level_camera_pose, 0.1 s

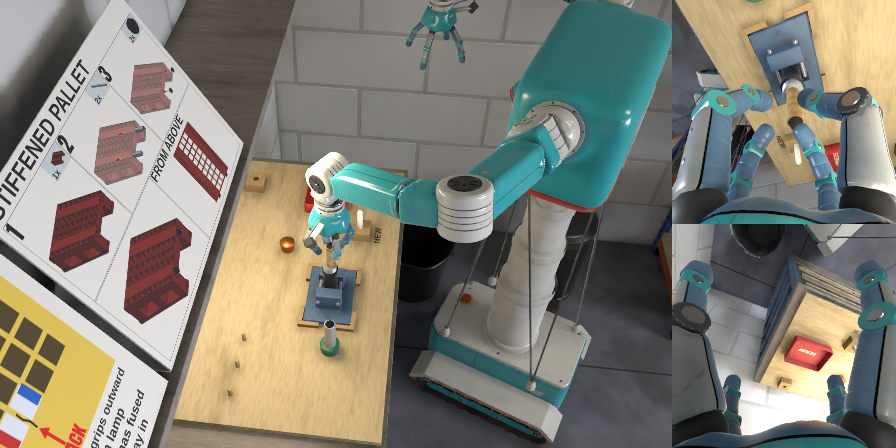R 247 1028 1507, 0 100 0, -49 0 -87, 126, tips 0 -73 123, 72 0 123, 0 72 123, -72 0 123. L -16 1150 964, -1 100 -1, -95 -1 -32, 31, tips 0 24 122, 21 0 121, 0 -21 121, -21 0 122. Base. Camera 1388, 0 74 67, 100 0 0
R562757627500600500451500413126t500500500i500500500m500500500r500500500 L496788491499600499405499468031t500500500i500500500m500500500r500500500 B500500500

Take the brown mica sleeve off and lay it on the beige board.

L496790497499600500405499468035t500502501i504500502m500496501r495500501
